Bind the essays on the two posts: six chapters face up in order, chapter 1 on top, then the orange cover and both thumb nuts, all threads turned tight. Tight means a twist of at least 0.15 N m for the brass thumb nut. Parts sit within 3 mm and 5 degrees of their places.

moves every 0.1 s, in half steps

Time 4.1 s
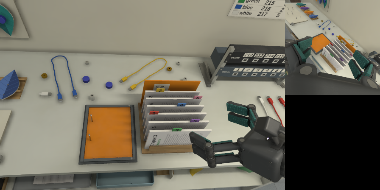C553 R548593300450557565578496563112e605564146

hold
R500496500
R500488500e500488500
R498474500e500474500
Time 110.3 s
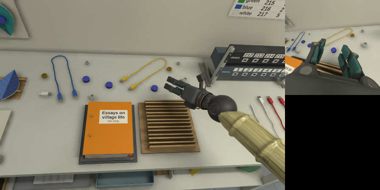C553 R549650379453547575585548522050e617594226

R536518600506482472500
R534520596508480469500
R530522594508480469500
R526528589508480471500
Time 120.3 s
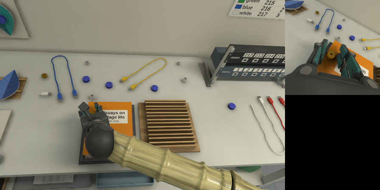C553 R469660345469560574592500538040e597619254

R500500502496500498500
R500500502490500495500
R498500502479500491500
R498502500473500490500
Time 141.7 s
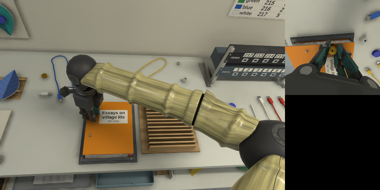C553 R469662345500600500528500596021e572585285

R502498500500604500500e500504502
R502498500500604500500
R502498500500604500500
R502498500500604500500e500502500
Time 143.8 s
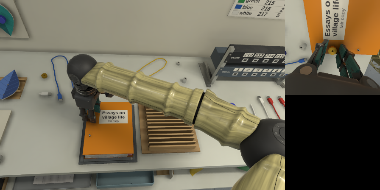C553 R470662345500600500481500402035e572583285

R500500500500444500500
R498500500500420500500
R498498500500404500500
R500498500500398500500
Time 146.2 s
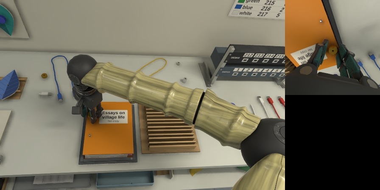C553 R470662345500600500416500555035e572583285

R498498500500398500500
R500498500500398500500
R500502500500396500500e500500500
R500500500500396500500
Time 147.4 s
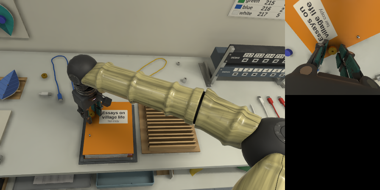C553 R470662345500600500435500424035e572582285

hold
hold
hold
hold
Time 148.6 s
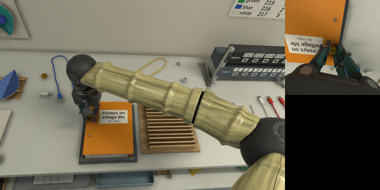C553 R469662345500600499402500521020e572583285

R502498502502604500500e500504500
R502498502500604500500
R502498502500604500500
R502498500500604500500e504504498
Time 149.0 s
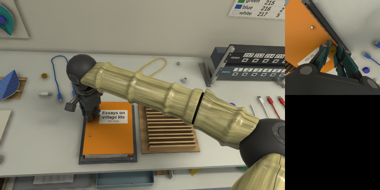C553 R469662345500600499444500583020e572584285

R502498500500604500500
R502498500500604500500
R502498500500604498500e502504500
R502498500500606498500
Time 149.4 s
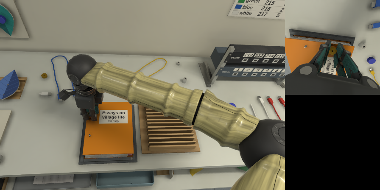C553 R469662345500600500518500598020e572585285

R502498500500604500500
R502498500500602500500
R502498500500604500500e502502500
R502498500500604500500
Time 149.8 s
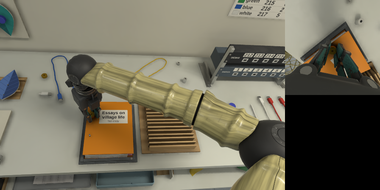C553 R469662345500600500576500565020e572585285

R502498500500604500500e500504502
R502498500500604500500
R502498500500604500500
R502498500500604500500
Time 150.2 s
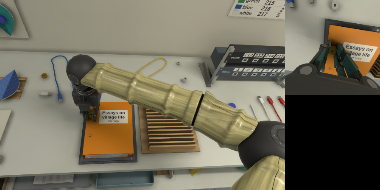C553 R469662345500600500600500493020e572585285

R502498500500602500500
R502498500500604500500
R502498500500604500500
R502498500500604500500
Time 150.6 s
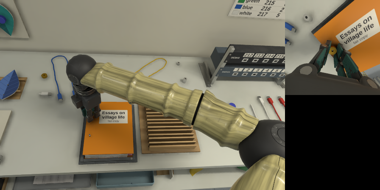C553 R469662345500600500559500419020e572585285

R502498500500604500500
R502498500500596500500
R502498500500580500500
R502498500500558500515
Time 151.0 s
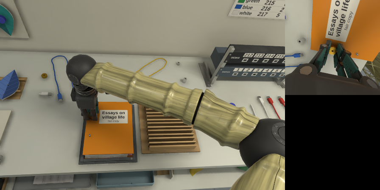C553 R469662345500600500500500400020e572584285

R502498500500530500500
hold
hold
R498500500
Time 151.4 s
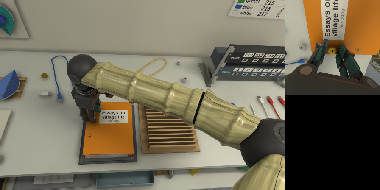C553 R470662345500600500481500402035e572583285

hold
hold
hold
R500500500500472500500
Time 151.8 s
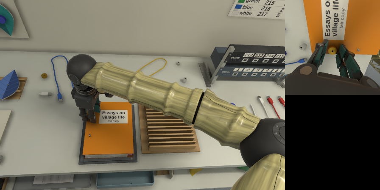C553 R470662345500600500481500402035e572583285

R500500500500442500500
R500500500500420500500
R498500500500406500500
R498498500500398500500
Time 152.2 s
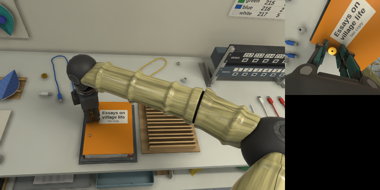C553 R469662345500600500544500410035e572582285

R500498500500396500500e508538498
R500500500500396500500
R502504500500396500500
R500498500500396500500e500494500
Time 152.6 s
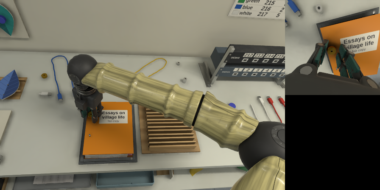C553 R470662345500600500591500458035e573586285

R498498498500396500500
R500500500500398500500e500498502
R500500500500398500500
R500500500500398500500e502498500
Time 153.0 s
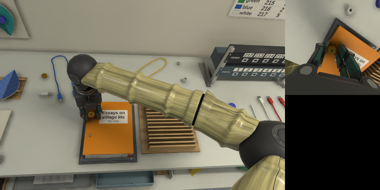C553 R470662345500600500591500542035e572585285

R500500500500396500500
R500500500500396500500e502500500
R500500500500396500500
R500500500500396500500
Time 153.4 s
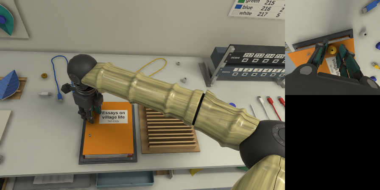C553 R470662345500600500536500593035e572585285

R500500500500398500500e500496500
R500498500500396500500
R500498500500396500500e500498500
R498500500502396500500
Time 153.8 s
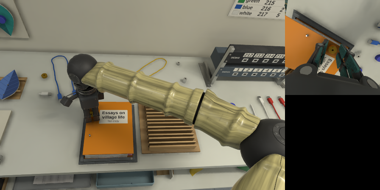C553 R470662345500600500460500592035e572584285

R498500500502396500500e500500500
R500498500500398498500
R500500500500398498500
R500500500500396500500e500504500
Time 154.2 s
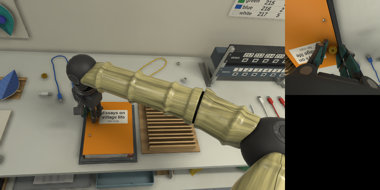C553 R470662345500600500407500538035e572582285

R500500500500396500500
R500500500500398500500
R498500500500396500500e500498500
R498500500500398500500
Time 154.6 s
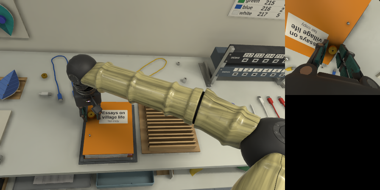C553 R469662345500600500407500463035e572583285

R500500500500408500500
R500498500500424500500e500498500
R500500498500452500500
R500500498500480500500
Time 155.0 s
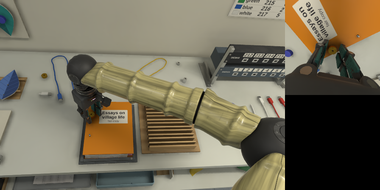C553 R469662345500600500433500426035e572582285

hold
R500500500500500498465
hold
hold
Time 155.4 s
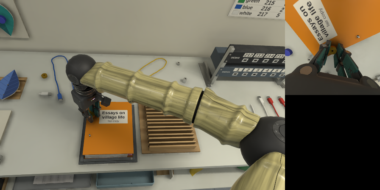C553 R469662345500600500435500424020e572582285

hold
R502500500500502500500
R502500500500520500500
R502500500500546500500
R502500500500572500500e500506500
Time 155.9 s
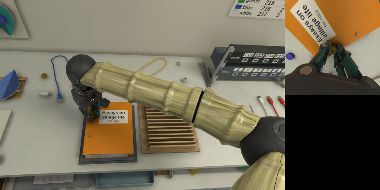C553 R469662345500600500427500431020e572582285

R502500500500592500500
R502500500500602500500
R502500500500604500500e500504500
R502500500500606500500
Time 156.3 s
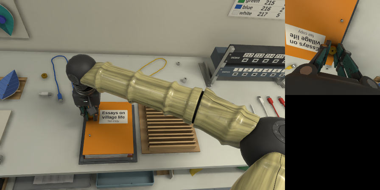C553 R469662345500600500400500501020e572583285

R502500500500606500500
R502500500500606500500e500504500
R502500500500606500500
R502500500500604500500
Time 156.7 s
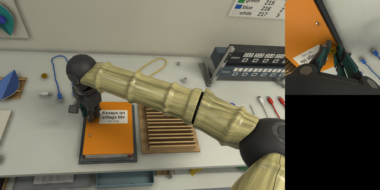C553 R469662345500600499430501572020e572583285

R502500500502604500500e504508498
R502500500502604500500
R502500500500604500500
R502500500500604500500
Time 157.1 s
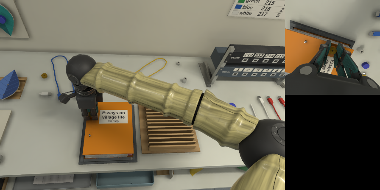C553 R469662345500600500500500600020e572584285

R502500500500604500500e502506500
R502500500500606500500
R502500500500604500500
R502498500500604500500
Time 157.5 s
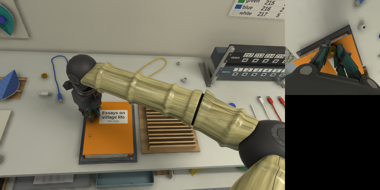C553 R469662345500600500570500571020e572585285

R502498500500604500500e502504500
R502498500500604500500
R502498500500606500500e502506500
R502500500500606500500
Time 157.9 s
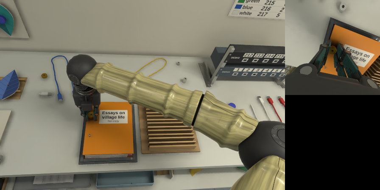C553 R469662345500600500599500512020e573586285

R502500500500604500500
R502500500500604500500
R502500500500596498500
R502500500500582498500
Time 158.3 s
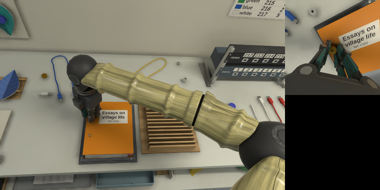C553 R469662345500600500576500435021e573585285

R502500500500556500500
R502500500500526500500
hold
hold
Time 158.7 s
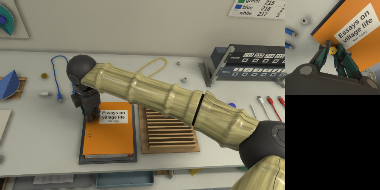C553 R469662345500600500558500418022e573585285

R502500500500514500500
R502500500500528500500
R502500500500536500500
R502500500500532498500
